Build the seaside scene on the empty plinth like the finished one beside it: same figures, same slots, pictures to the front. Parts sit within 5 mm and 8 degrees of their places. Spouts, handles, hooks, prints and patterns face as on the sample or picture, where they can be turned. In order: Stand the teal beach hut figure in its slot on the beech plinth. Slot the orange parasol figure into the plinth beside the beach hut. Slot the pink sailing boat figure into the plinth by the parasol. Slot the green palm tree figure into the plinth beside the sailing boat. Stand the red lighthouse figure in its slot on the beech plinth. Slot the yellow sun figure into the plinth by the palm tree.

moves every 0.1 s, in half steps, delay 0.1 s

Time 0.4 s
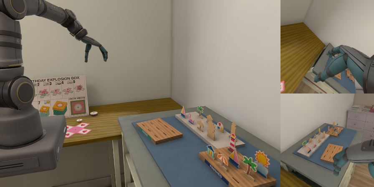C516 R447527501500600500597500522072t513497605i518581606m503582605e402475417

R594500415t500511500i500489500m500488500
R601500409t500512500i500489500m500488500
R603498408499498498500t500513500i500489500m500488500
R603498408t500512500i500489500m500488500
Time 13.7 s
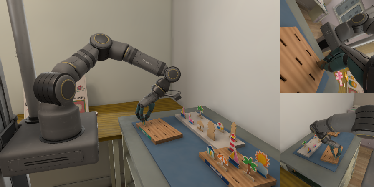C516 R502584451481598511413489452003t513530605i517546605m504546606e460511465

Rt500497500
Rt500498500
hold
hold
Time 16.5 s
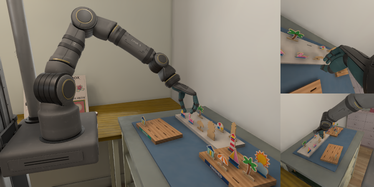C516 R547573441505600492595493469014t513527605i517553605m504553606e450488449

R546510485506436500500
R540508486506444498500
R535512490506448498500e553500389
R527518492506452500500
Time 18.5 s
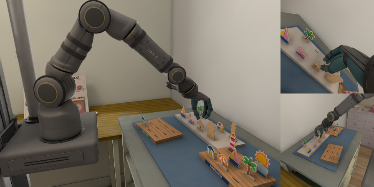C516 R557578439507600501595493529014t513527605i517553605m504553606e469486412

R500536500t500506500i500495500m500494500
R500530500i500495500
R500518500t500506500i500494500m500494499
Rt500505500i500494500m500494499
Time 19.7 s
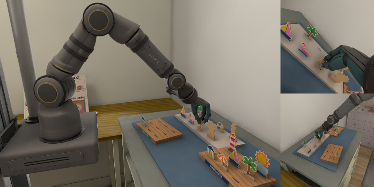C516 R557583439507600501595493529000t513534605i518545605m503545605e472488413

R501458498
R499458498
R500470500
R500484500
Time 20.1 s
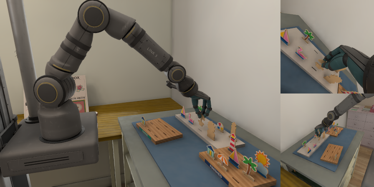C516 R557576439507600501595493529000t513534605i518545605m503545605e469485412

hold
hold
R500500500
R498500501501502502500
R490502501501516502500
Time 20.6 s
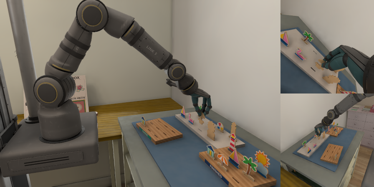C516 R557575439507600501595493529000t513534605i518545605m503545605e468485412

R481502499501532502500
R473502501500546500500
R471498500499552498500
R469498501499558498500e449504619
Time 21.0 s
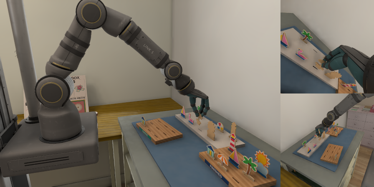C516 R555576439506600501599494515000t513534605i518545605m503545605e465483421

R465496500498564499500e443516620
R460496499498572499500e441528619
R456496498498582499500e438540616
R452496499498590499500
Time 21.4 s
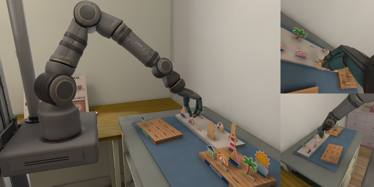C516 R548576439506600499597494478000t513534605i518545605m503545605e456485441

R448496500496592499500
R448498500496594499500
R446500501496594501500
R448502498498594501500
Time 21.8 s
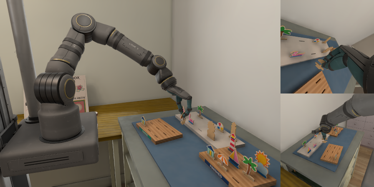C516 R540575439505600495573493432000t513534605i518545605m503545605e447493458

R448502498498594501500
R448502498499594502500
R448502498499594502500
R446504499499594504500
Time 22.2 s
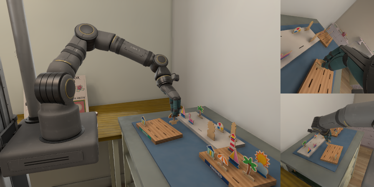C516 R531575439502600492525492404000t513534605i518545605m503545605e447502465

R447504497499594504500
R447504497499594504500
R447504497501592504500
R447504497501592502500
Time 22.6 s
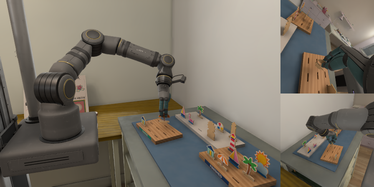C516 R521575439497600493470492405000t513534605i518545605m503545605e453507466

R451504497501586502500
R455504496501580504500
R462506497501570504500
R468508497501558502500
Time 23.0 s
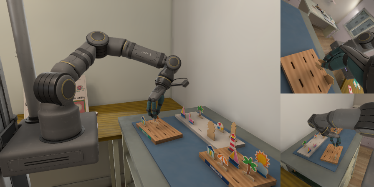C516 R512576439493600496427492433000t513534605i518545605m503545605e458508465

R479516498501538502500
R489524499501522502500
R498522499
hold
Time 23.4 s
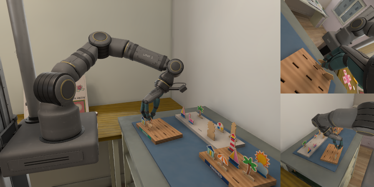C516 R508579439491600498411491456000t513534605i518545605m503545605e461510464

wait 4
R501498498
hold
hold
hold
R501500498502500501500
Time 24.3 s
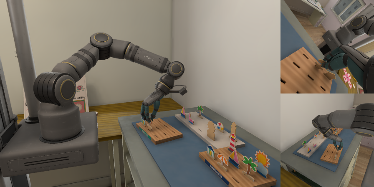C516 R508580439491600498411491456000t513534605i518545605m503545605e461510464

hold
R499504496502500501500
R497506497
R496510495
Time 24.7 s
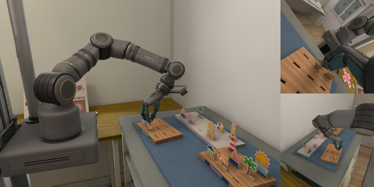C516 R508580439490600499411491456000t513534605i518545605m503545605e462510463

R497510497
R499508498
R502508499
R502508499
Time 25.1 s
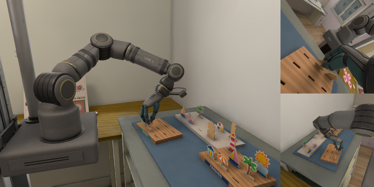C516 R507582439490599499411491456000t513534605i518545605m503545605e462510464

R501508498
hold
hold
hold
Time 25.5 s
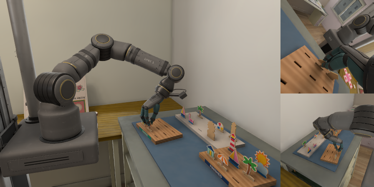C516 R507583439490600499411491456000t513534605i518545605m503545605e462511464

Rt501507498i499496499m500497499
Rt500502500i500499500m500499500
Rt500499500i500501500m500501500
Rt500499500m500501500
Rt500498500i500502500m500502500
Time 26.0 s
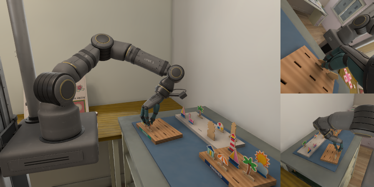C516 R507583439490600499411491456001t513533605i518546606m503546605e462511464

Rt500498500i500503500m500503500
Rt500494500i500506500m500506500
hold
hold
hold
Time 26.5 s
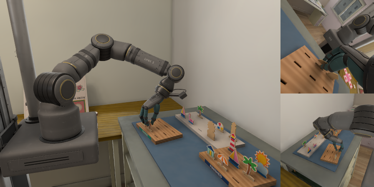C516 R507583439490599499411491456010t512528605i518551605m503551605e462511464

hold
hold
R500496500500498500500
R502482499500494500500
R502466501500486500500
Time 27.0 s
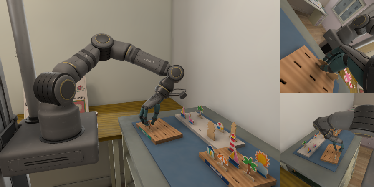C516 R507583439490599499411491456014t512526605i518552606m503552606e462511464

R507462504498472499500
R512466511497458497500
R522472519494442495500e461496517
R528476525494430493500
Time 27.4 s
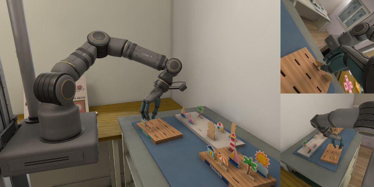C516 R509577440492600496420491441014t512526605i518552606m503552606e459508464

R536480529493420491500
R539484533495414489500
R542488536495410489500
R542490538497410488500
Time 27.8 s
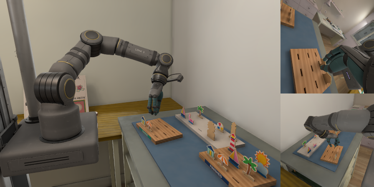C516 R515574445500600491456492411014t512526605i518552606m503552606e451507467

R542492536499410488500
R542492536501410487500
R541494534502410487500
R543496533502410487500
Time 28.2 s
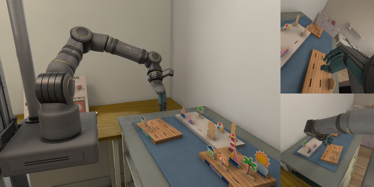C516 R524572452513599494515492401014t512526605i518552606m503552606e438502467

R543496533505410488500
R545498533507410490500
R545498533510410491500
R547500532510410491500
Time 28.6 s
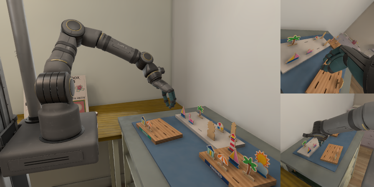C516 R530572458519598504558493419014t512526605i518552606m503552606e434497463

R547500532510410493500
R546502530511412495500
R540500524512424497500
R535500519512438497500
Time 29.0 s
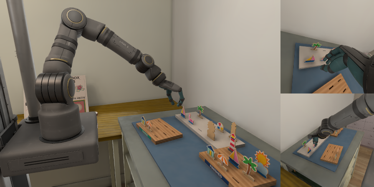C516 R538572465515597519591493460014t512526605i518552606m503552606e439488453

R529498514510450497500
R527500515508454500500
R525500514508458500500
R524500512508460500500
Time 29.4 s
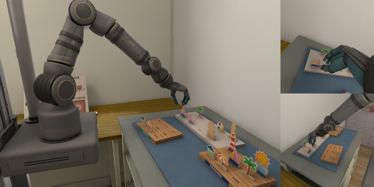C516 R542573468508596527599494490014t512526605i518552606m503552606e452482438

R522500512508462500500
R522504512506460500500
R522510512507458502500
R519508507507464502500
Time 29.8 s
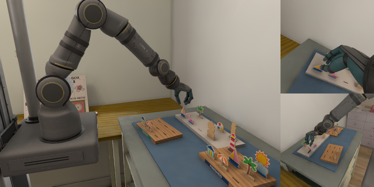C516 R545574471502595531599494514014t512526605i518552606m503552606e464483422

R513500502507478502500
hold
hold
hold
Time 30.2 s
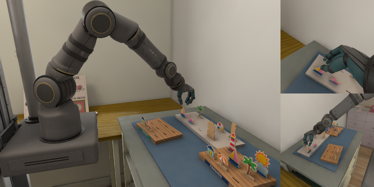C516 R547574472496594534596494527014t512526605i518552606m503552606e472488410

hold
R502524499
R502546499t500506500i499496500m500497500
R500556500t500508500i499494500m500494500
R499548498
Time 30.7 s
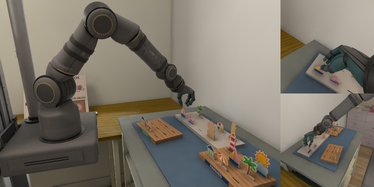C516 R547578472496594534596494527013t512527605i518552606m503552606e474489410

R499528498t500507499i500494499m500494499
Ri500494499m500494499
Rt500505498i500497499m500499499
Rt501509497i500496498m500499499
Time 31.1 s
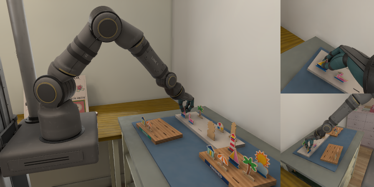C516 R547584472496594534596494527000t513533605i518546605m503545605e476491412

hold
Rm501498499
R502494499
R502488499
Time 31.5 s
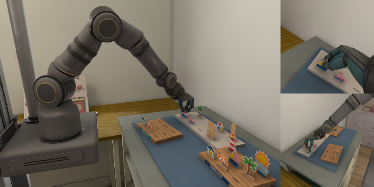C516 R547584472496594534596494527000t513534605i518546605m504546605e476491412

R502476499
R499466498
R499458498
R500458500
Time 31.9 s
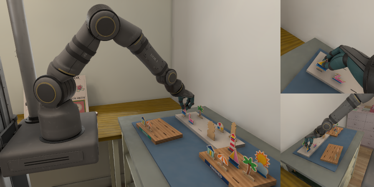C516 R547580472496594534596494527000t513535605i518546605m504546605e475490411

R500470500
hold
R500496500502500499500
hold
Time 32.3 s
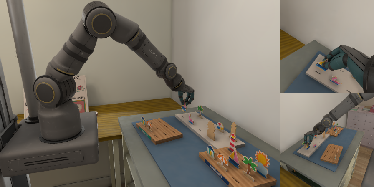C516 R547575472496594534596494527000t513535605i518546605m504546605e472488410

hold
R482498482500498500500
R462498463500494500500
R439498439499492498500
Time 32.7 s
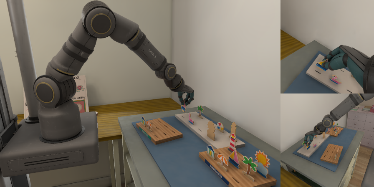C516 R546575471496594535596494527000t513535605i518546605m504546605e472488409

R425500426499488498500
R414502419499488498500
R411502415500486500500
R412502417500488500500
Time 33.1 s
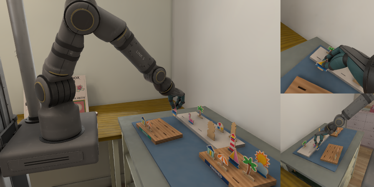C516 R533575458496594534594492533000t513535605i518546605m504546605e464485396

R417504422500488500500
R429506433500490500500
R443512446500490500500
R465520464
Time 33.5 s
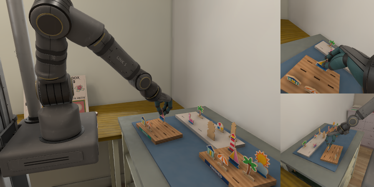C516 R519576445494594534592492539000t513535605i518546605m504546605e452486380

R482526482
R496522495
hold
hold
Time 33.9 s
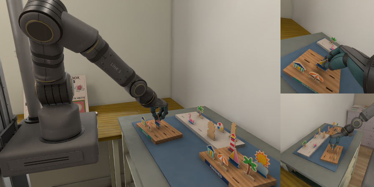C516 R515580442493594534591492541000t513535605i518546605m504546605e449489375

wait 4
R501500502
hold
hold
hold
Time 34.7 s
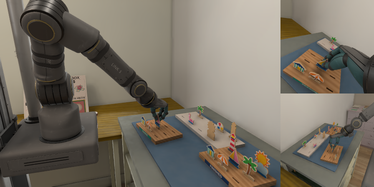C516 R515580442493594534591492541000t513535605i518546605m504546605e449489375

hold
R502500501501498502500
R502502501502496501500
R502504501
R502506501
R505508503
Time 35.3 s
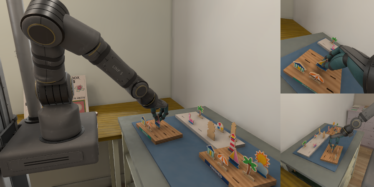C516 R516581443492593535590492543000t513535605i518546605m504546605e450491373

R505510503
R502510501
R500508500
R502498499
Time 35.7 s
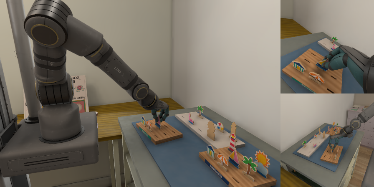C516 R516582443492593535590492543000t513535605i518546605m504546605e452491374

R502496499
R502494499
hold
hold
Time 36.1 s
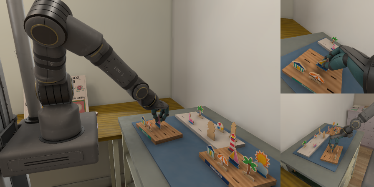C516 R516582443492593535590492543000t513535605i518546605m504546605e452491374

hold
R500498500
R500494500
R496492499499500498500
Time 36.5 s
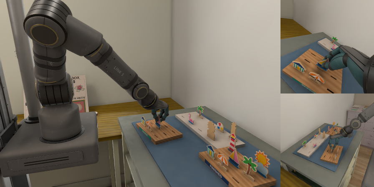C516 R516581443492593535590492543000t513535605i518546605m504546605e452491374

R493494498499502496500
R493496498
hold
hold
